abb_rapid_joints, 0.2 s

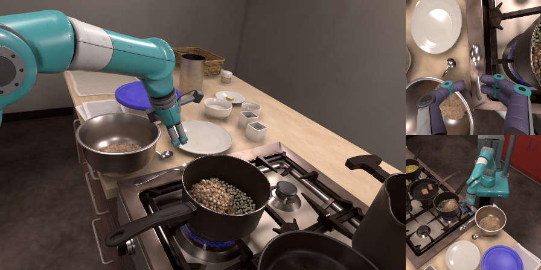R joints 19 23 83 -16 59 104, 532 -164 1052, 37 -14 -92, -71 -68 -19, 22, tips 0 -20 109, 10 17 109, -10 17 109. Torso joints 531. Camera -5 -336 1402, 85 16 -51, 26 -96 12
MoveAbsJ [19.0,23.4,82.9,-16.4,58.6,103.8], vmax, fine, tool0;
g_MoveTo 22.2;
Set_thumb [0.0,-19.7,108.5];
Set_index [9.7,16.9,109.2];
Set_middle [-9.7,16.9,109.2];
Set_torso [531.4];

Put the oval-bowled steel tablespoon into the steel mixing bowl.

MoveAbsJ [20.4,27.4,81.9,-12.6,56.5,101.0], vmax, fine, tool0;
g_MoveTo 20.2;
Set_thumb [0.0,-18.7,107.1];
Set_index [9.7,14.4,108.2];
Set_middle [-9.7,14.4,108.2];
